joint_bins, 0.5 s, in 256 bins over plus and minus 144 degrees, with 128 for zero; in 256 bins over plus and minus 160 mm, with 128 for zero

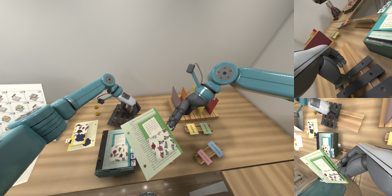R joints 96 62 -90 120 126 -67 87, 336 -114 242, -64 74 -22, 39 6 -92, 0, tips 15 40 124, 21 51 126, 4 52 125. L joints 77 10 -72 46 103 -76 -80, 552 34 63, -1 -3 -100, 30 95 -3, 34, tips 15 -22 124, 22 -72 125, 4 -71 125. Torso joints 290. Base. Head -7 44. Camera 156 -10 550, 72 -9 -69, -13 -99 0

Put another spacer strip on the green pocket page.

119 120 121 123 126 144 144 0 128 128 128 128 128 128 128 128 128 128 128 128 128 128 128 128 91 128 128 128 128 128 128 128 128 128 129 128 128 128 128 128
